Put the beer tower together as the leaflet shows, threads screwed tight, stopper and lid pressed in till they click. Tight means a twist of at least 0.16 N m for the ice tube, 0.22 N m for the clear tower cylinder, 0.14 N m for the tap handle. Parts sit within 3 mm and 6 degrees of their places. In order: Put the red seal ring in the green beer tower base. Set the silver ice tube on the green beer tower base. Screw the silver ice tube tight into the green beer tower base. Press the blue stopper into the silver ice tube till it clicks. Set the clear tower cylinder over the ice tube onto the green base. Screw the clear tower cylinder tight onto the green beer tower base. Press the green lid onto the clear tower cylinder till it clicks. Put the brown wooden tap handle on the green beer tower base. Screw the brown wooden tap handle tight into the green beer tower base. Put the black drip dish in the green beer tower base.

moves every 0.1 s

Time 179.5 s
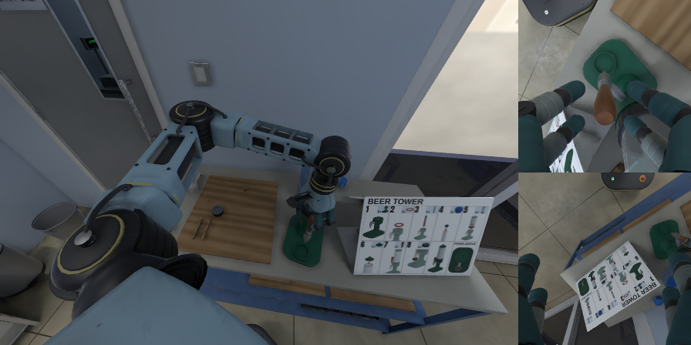C541 R588524255500600500425500567111t519434631i519566631m481566631r481434631e584498184 L538608320499600500460500592039t519528631i519473631m481471631r481529631e465548340 E541542

Lm500499500r500501500
L500497500t500501500
Lm500501500
hold
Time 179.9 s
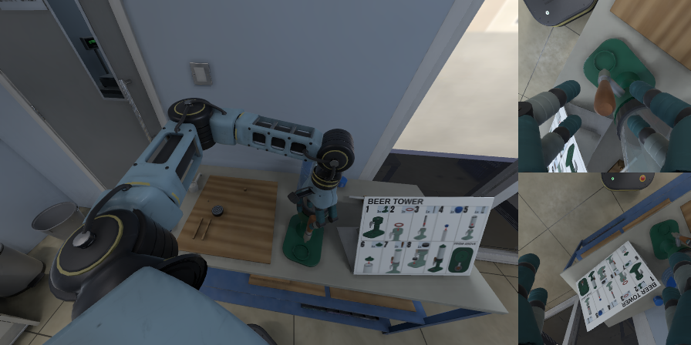C542 R588524255500600500425500567111t519434631i519566631m481566631r481434631e583498184 L538606320499600500460500592043t519530631i519471631m481470631r481530631e465547339 E541542

hold
L487500500499510502500
L473502503497523505500t500506500i500493500m500494500r500506500
L455507508494538508500t500518500i500481500m500482500r500518500
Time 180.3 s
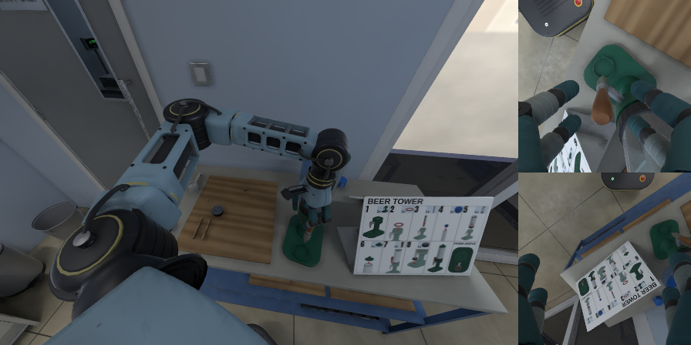C541 R588524255500600500425500567111t519434631i519566631m481566631r481434631e583498184 L533606321496600499475500597049t519533631i519468631m481467631r481532631e462547340 E541542

L443512512490549511500t500518500
L436518516487557512500
L435521520484560512500e463511496
L436525524481561511500t500501500e466512495
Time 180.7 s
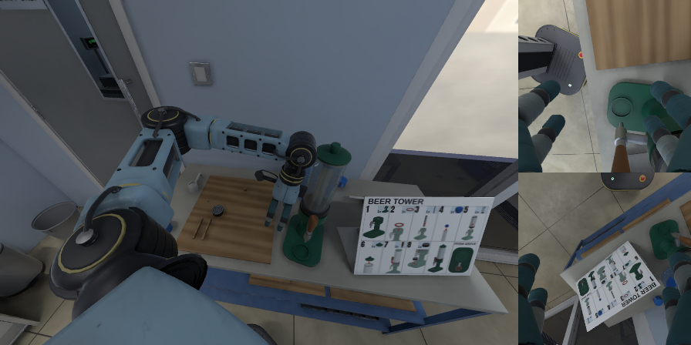C541 R588524255500600500425500567111t519434631i519566631m481566631r481434631e584497184 L512612327480598492538516591080t519549631i519452631m481452631r481547631e449551339 E541542

L437527527478561510500e470512494
L438530530475560509500e473513493
L439532532472559508500e480511495
L441534535470557506500
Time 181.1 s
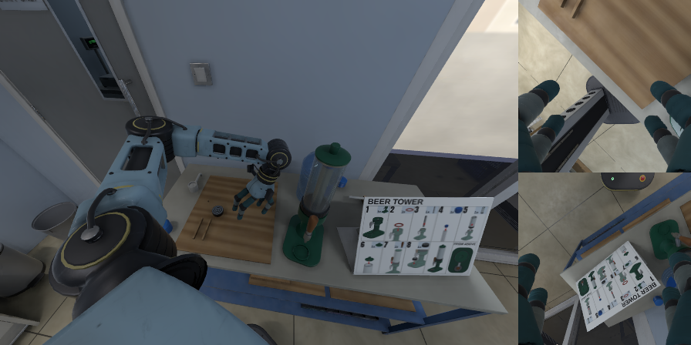C541 R588524255500600500425500567111t519434631i519566631m481566631r481434631e584498184 L491623337462591483583542538080t519549631i519452631m481452631r481548631e439555337 E541542

L442536537468556505500
L444538540466554504500
L445539541464552503500
L447539542461550502500
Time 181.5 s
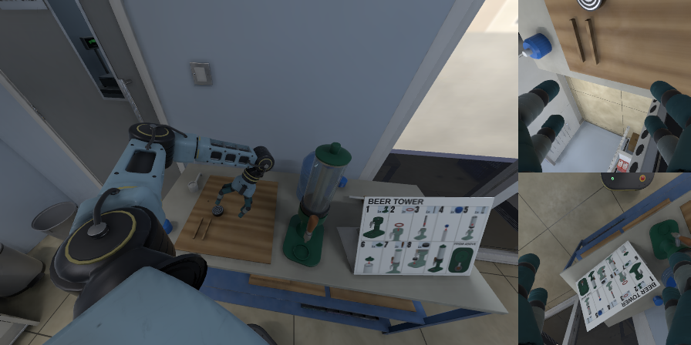C542 R588524255500600500425500567111t519434631i519566631m481566631r481434631e584498184 L475633349447582477584547474080t519549631i519452631m481452631r481548631e437559336 E541542

L448540543460548501500
L449540543459545499500
L452539540460541499500
L462535531468532499500
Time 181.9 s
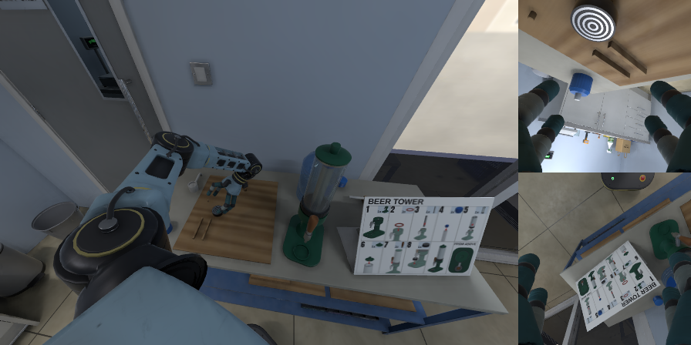C542 R588524255500600500425500567111t519434631i519566631m481566631r481434631e584498184 L455649365432568471550514415080t519549631i519452631m481452631r481548631e445566338 E541542

L474530521478523499500
L486519511488513499500
hold
hold
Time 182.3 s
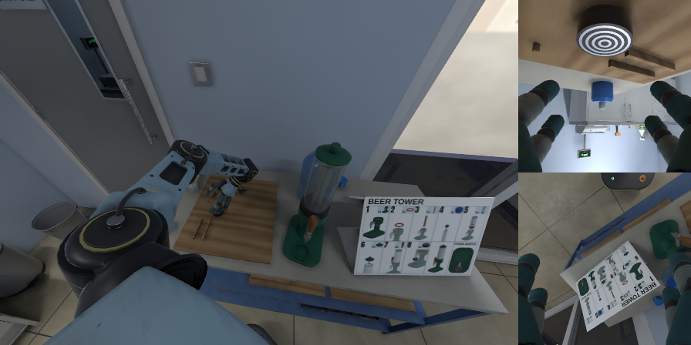C542 R588524255500600500425500567111t519434631i519566631m481566631r481434631e584498184 L450655369429564471537499407080t519549631i519452631m481452631r481548631e452573337 E541542

hold
L500500499
hold
L500505499t500495500i500505500m500506500r500494500
L500515499501500500500
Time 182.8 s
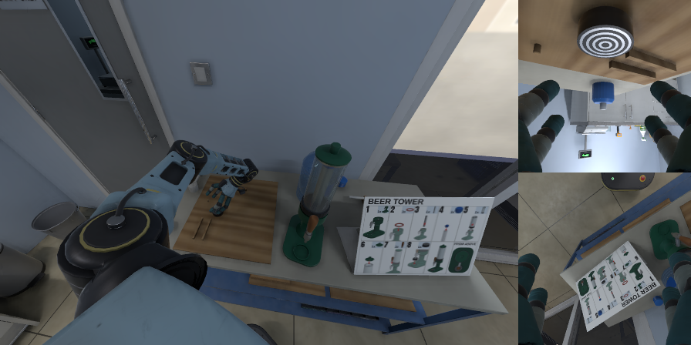C542 R588524255500600500425500567111t519434631i519566631m481566631r481434631e584498184 L451655369428564472537500407079t519548631i519452631m481452631r481547631e452573337 E541542

L500524499t500495500r500494500
L501528499501500499500t500495500i500505500m500504500r500496500
L501525499t500497500i500504500m500505500r500495500
L501520499t500492500i500512500m500513500r500488500
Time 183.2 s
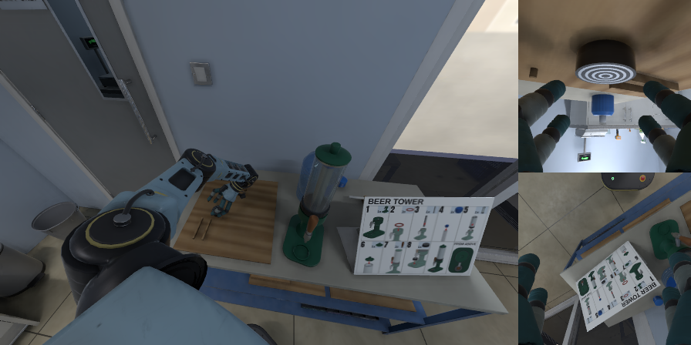C542 R588524255500600500425500567111t519434631i519566631m481566631r481434631e584498184 L451664369429564471537500407067t519541631i519458631m481459631r481541631e458579336 E541542

L500513499t500491500i500509500m500510500r500490500
Lt500488500i500512500m500512500r500488500
L500502499501500500500t500488500i500512500m500512500r500488500
Lt500497500i500505500m500508500r500492500
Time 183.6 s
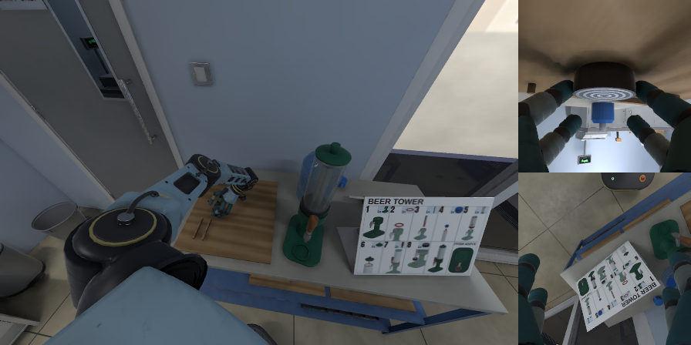C542 R588524255500600500425500567111t519434631i519566631m481566631r481434631e584498184 L451668369429565472537500407049t519532631i519467632m481471631r481529631e460582335 E541542

Lt500496499i500509498m500506499r500495499
Lt500490497i500518495m500510496r500490496
L500498499t500485496i500524493m500516494r500484494
L500495499m500513495r500486495
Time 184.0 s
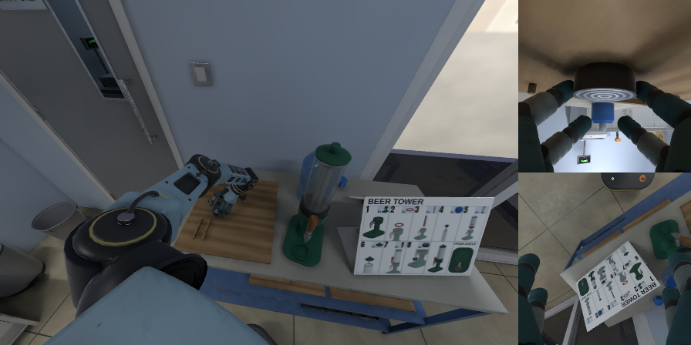C542 R588524255500600500425500567111t519434631i519566631m481566631r481434631e584498184 L451668369429565472537501407047t519532631i519468631m481482628r481518628e460582335 E541542

L500492499t500483496i500525493m500511496r500489496
L499489498m500505499r500495499
L499487498
L499484498
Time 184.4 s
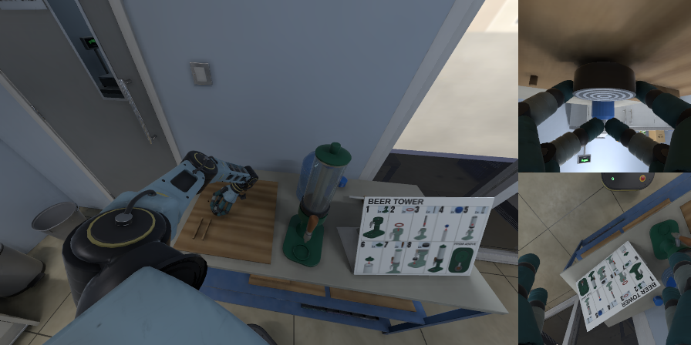C542 R588524255500600500425500567111t519434631i519566631m481566631r481434631e584498184 L451665369429565472537501407047t519531631i519468631m481492625r481508625e457579336 E541542

L500486499
hold
hold
hold
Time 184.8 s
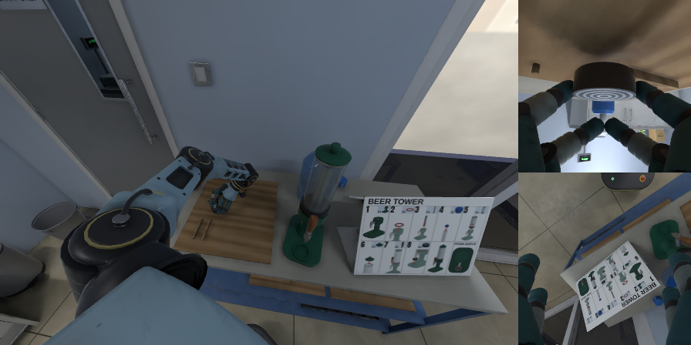C542 R588524255500600500425500567111t519434631i519566631m481566631r481434631e584498184 L451661369429565472537501407047t519531631i519468631m481492626r481508625e455577336 E541542

hold
hold
L500498498
hold
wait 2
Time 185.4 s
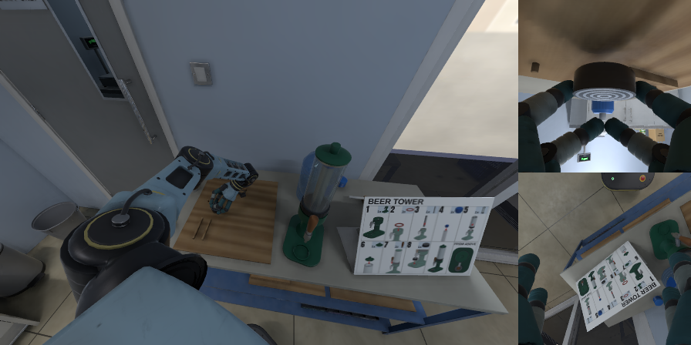C542 R588524255500600500425500567111t519434631i519566631m481566631r481434631e584498184 L451661369429565472537501407047t519531631i519468631m481492626r481508625e455577336 E541542

L503492493500501499500
L506486484500503498500e483481503
L513486467500508495500e473474503
L520491450500512493500e471477501
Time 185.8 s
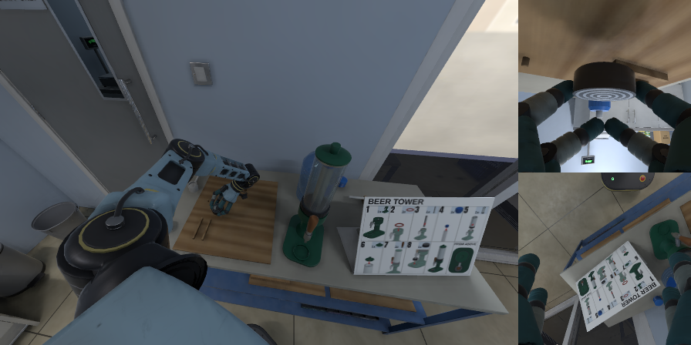C542 R588524255500600500425500567111t519434631i519566631m481566631r481434631e584498184 L454658363430567476532500405047t519531631i519468631m481492626r481508625e450572337 E541542

L527496437499516492500
L532498431499518492500
L537498430499519492500
L540499431499521492500
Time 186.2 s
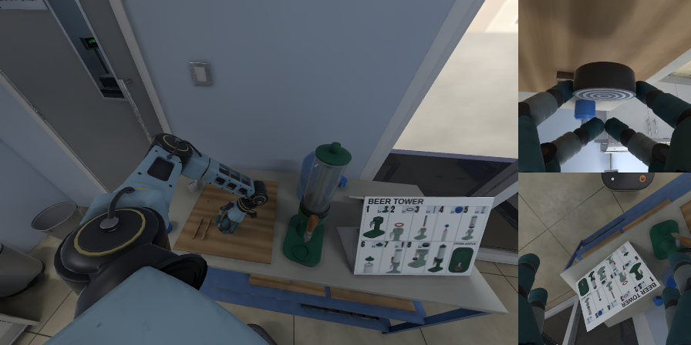C541 R588524255500600500425500567111t519434631i519566631m481566631r481434631e584498184 L465657341433574492510498401047t519531631i519468631m481492626r481508625e444567337 E541542

L545499434500522493500
L549499438500523494500
L555499443501524495500
L560500449501525496500
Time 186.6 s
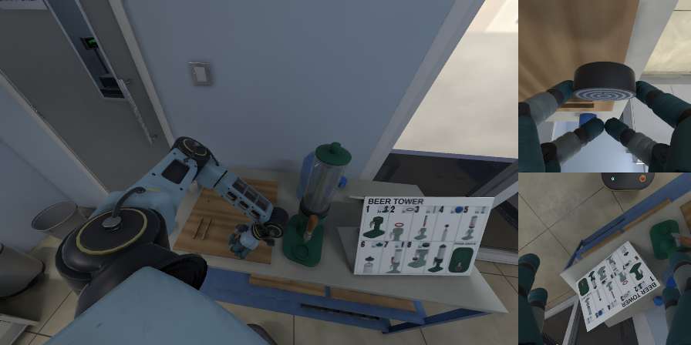C541 R588524255500600500425500567111t519434631i519566631m481566631r481434631e584498184 L481657322438578511482499402047t519531631i519468631m481492626r481508625e454571338 E541542

L565500455502526498500
L568500461502527499500
L570500468503527500500
L572499474503526501500
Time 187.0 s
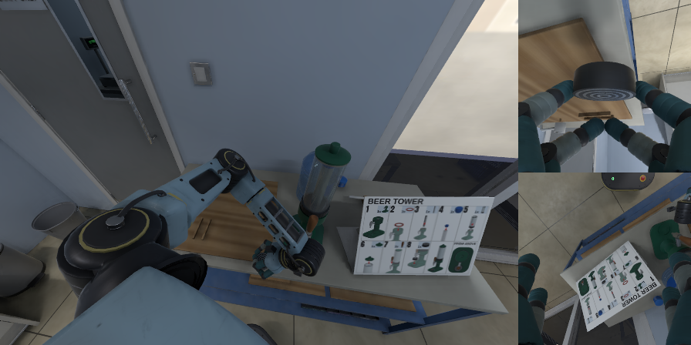C541 R588524255500600500425500567111t519434631i519566631m481566631r481434631e583498184 L504657310445577532452502412047t519531631i519468631m481492626r481508625e479577334 E541542

L574499480504525503500
L575499485504525504500
L576500490505525505500
L574500495505524506500
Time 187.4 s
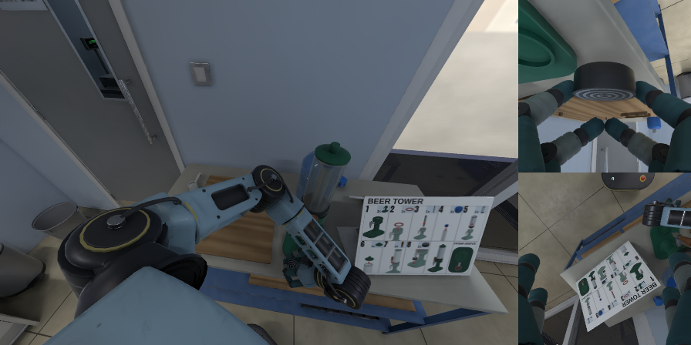C541 R588524255500600500425500567111t519434631i519566631m481566631r481434631e583498184 L527657306451573548432502427047t519531631i519468631m481492626r481508625e502579320 E541542

L565502503506522506500
L551503514505519506500
L526507530504514504500
L503509543503510503500
